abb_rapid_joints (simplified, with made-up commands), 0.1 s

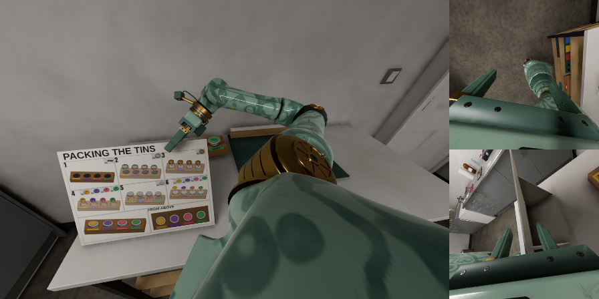R joints 123 110 -108 123 143 -73 13, 364 -367 253, 46 65 -60, 42 -76 -50, 50. L joints 162 60 -136 119 158 -110 82, 360 309 329, 0 0 -100, 0 -100 0, 110. Torso joints 368. Base. Head -70 39. Camera 85 -80 536, 27 -73 -63, -94 -34 0
T_ROB_R: MoveAbsJ [123.4,110.2,-108.3,123.3,142.9,-72.8,12.8], v10, fine, tool0;
T_ROB_R: g_MoveTo 49.7;
T_ROB_L: MoveAbsJ [162.2,59.8,-136.0,119.0,157.8,-110.1,82.1], v10, fine, tool0;
T_ROB_L: g_MoveTo 110.0;
Set_torso [367.7];
Set_base [0.0,0.0,0.0];
Set_head [-69.9,39.0];

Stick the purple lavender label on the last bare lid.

T_ROB_R: MoveAbsJ [123.4,110.3,-108.3,123.3,142.8,-72.8,12.7], v10, fine, tool0;
T_ROB_R: g_MoveTo 51.2;
Set_base [0.2,0.1,0.0];
Set_head [-69.8,39.0];
